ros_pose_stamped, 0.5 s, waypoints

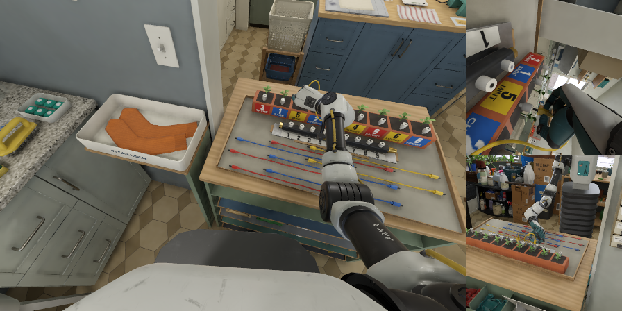R 729 -255 133, 88 -21 -42, 25 97 4, 1, tips 18 36 106, 18 58 108, 6 45 62, -11 44 55, -22 42 50. Base. Head 3 57. Camera 64 0 686, 54 3 -84, 6 -100 0
pose: {position: {x: 0.7293, y: -0.2546, z: 0.1333}, orientation: {x: 0.116, y: 0.835, z: -0.049, w: 0.536}}
gripper: {position: 0.0009}
thumb: {thumb_x: 0.0179, thumb_y: 0.0356, thumb_z: 0.1056}
index: {index_x: 0.0183, index_y: 0.0579, index_z: 0.1081}
middle: {middle_x: 0.0064, middle_y: 0.0450, middle_z: 0.0621}
ring: {ring_x: -0.0106, ring_y: 0.0436, ring_z: 0.0551}
little: {little_x: -0.0221, little_y: 0.0420, little_z: 0.0502}
base: {forward: 0.0000, left: 0.0000, turn_left: 0.000}
head: {pan: 0.057, tilt: 0.994}

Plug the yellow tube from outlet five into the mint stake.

pose: {position: {x: 0.7290, y: -0.2549, z: 0.1246}, orientation: {x: 0.116, y: 0.835, z: -0.050, w: 0.535}}
gripper: {position: 0.0000}
thumb: {thumb_x: 0.0189, thumb_y: 0.0449, thumb_z: 0.1014}
index: {index_x: 0.0204, index_y: 0.0476, index_z: 0.1017}
middle: {middle_x: 0.0064, middle_y: 0.0449, middle_z: 0.0621}
ring: {ring_x: -0.0109, ring_y: 0.0439, ring_z: 0.0547}
little: {little_x: -0.0217, little_y: 0.0419, little_z: 0.0503}
